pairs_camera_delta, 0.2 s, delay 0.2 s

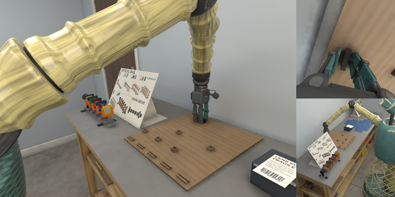R 269 99 941, 7 95 29, -73 25 -63, 36. Base. Camera 1284, -8 -95 -30

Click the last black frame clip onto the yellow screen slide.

position x=-1 y=+0 z=+0 grip=-36 | base forward=+0 left=+0 turn_left=+0.0
